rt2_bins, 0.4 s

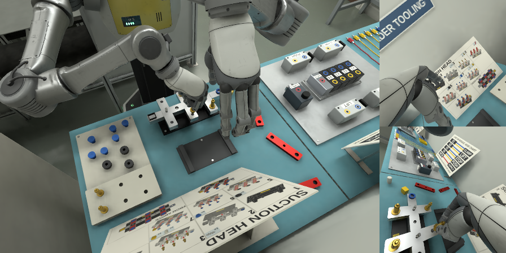R 533 87 114, -1 0 -100, 57 82 0, 0, tips 17 40 134, 17 62 135, 7 48 68, -11 47 60. L 694 92 326, 0 0 -100, -100 0 0, 104, tips 9 10 133, 25 -112 135, 7 -113 135, -11 -113 131. Base. Camera 911 -21 642, -50 13 -86, 25 97 0

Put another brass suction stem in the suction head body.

0 126 126 122 129 123 128 255 128 128 128 128 128 128 128 128 128 128 128 128 128 128 128 128 128 128 0 128 128 128 128 128 128 128 128 128 128 128 128 128 128 128
